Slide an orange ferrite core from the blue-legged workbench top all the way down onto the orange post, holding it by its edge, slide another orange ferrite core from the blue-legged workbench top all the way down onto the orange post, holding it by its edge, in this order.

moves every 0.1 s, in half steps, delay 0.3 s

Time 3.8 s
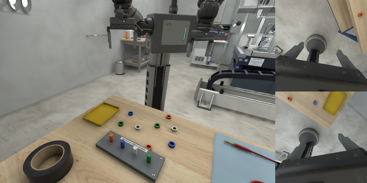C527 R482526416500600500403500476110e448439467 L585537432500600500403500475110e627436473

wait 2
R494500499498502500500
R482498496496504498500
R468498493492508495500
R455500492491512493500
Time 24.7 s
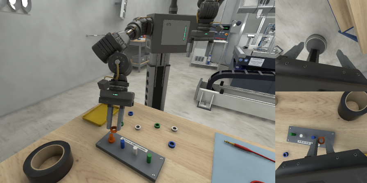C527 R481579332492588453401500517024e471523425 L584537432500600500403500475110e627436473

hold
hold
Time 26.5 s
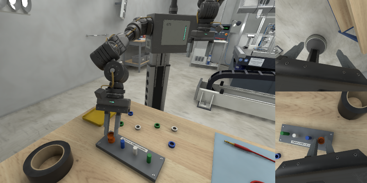C527 R479587332493588453401500515024e470527426 L585537431500600500403500475110e627436473

R500506500
R500510500
R502516500
R502514500
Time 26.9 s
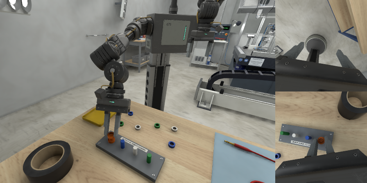C527 R479587332493588453401500515024e470527426 L585537432500600500403500475110e627436473

R500512500
R500506500
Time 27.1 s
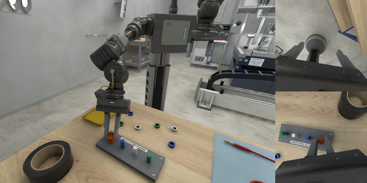C527 R479588332493588453401500515024e470527426 L585537432500600500403500475110e627436473

hold
hold
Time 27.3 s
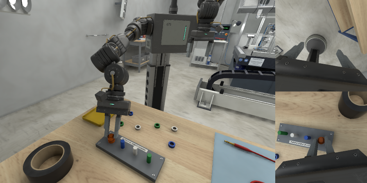C527 R479589332493588453401500515024e471528426 L585537432500600500403500475110e627436473

hold
R500502500500500500516
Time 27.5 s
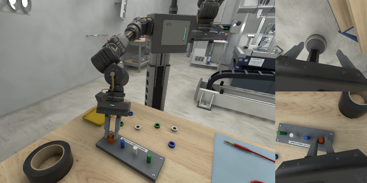C527 R479590332493588453401500515024e471528426 L585537432500600500403500475110e627436473

hold
hold
hold
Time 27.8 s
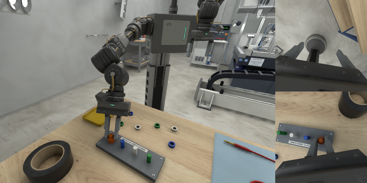C527 R479590332493588453401500515024e471528426 L585537432500600500403500475110e627436473

hold
hold
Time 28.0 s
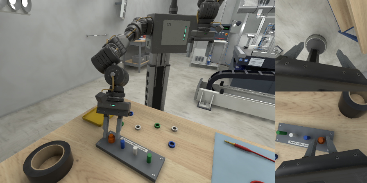C527 R479590332493588453401500515039e471528426 L585537432500600500403500475110e627437473

R500494500
R500486500
R500470500
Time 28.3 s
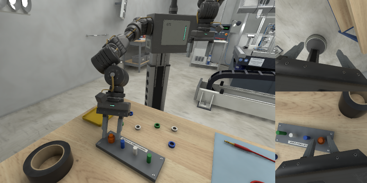C527 R479590332493588453401500515040e471528426 L585537432500600500403500475110e627436473

R500452502
R503432506
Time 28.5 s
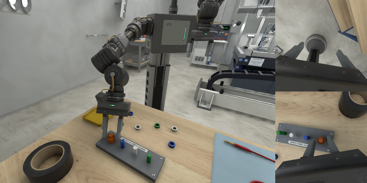C527 R479590332493588453401500515040e471528426 L585537432500600500403500475110e627436473

R507420515
R510420523
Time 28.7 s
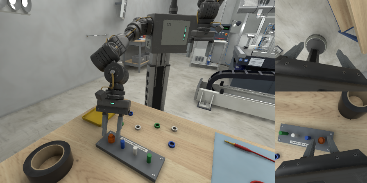C527 R479587332493588453401500515040e470527426 L585537431500600500403500475110e627436473

R509434529
R509452529
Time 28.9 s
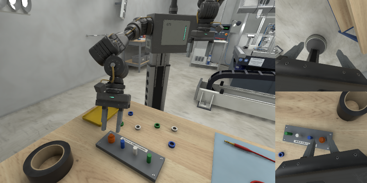C527 R479580333493588453401500515040e469525426 L585537431500600500403500475110e627436473

R508468521
R507480515
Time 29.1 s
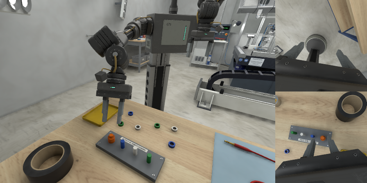C527 R480573335493588452401500515040e468523426 L585537432500600500403500475110e627436473

R503488508
hold
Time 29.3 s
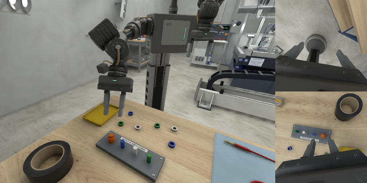C527 R481568338493588452401500515040e466522426 L585537432500600500403500475110e627436473

R500498502
hold
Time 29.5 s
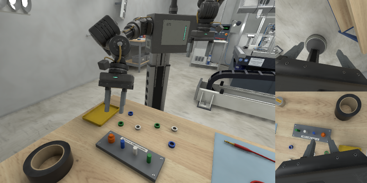C527 R482567339493588452401500515040e466521426 L585537432500600500403500475110e627436473

hold
hold
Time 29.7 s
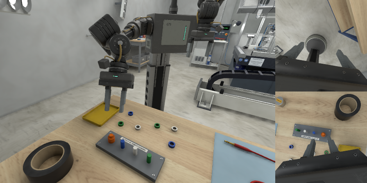C527 R482566339493588453401500515040e466521426 L585537432500600500403500475110e627436473

hold
hold
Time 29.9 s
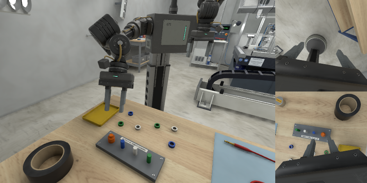C527 R482566339493588453401500515040e466521426 L585537432500600500403500475110e627436473

hold
hold
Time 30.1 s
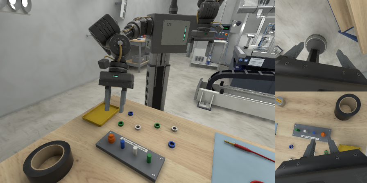C527 R482566339493588453401500515040e466521426 L585537432500600500403500475110e627436473

hold
hold
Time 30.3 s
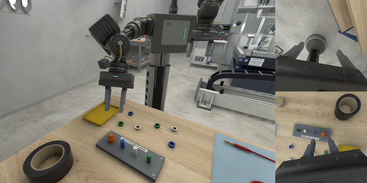C527 R482566339493588453401500515040e466521426 L585537432500600500403500475110e627436473

done
